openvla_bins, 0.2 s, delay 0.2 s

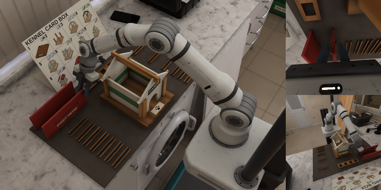R -271 -16 1384, -23 78 58, 80 49 -34, 26. Base. Camera 1213, 0 -59 -81

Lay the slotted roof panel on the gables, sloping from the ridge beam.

128 131 132 129 128 128 60 128 128 128
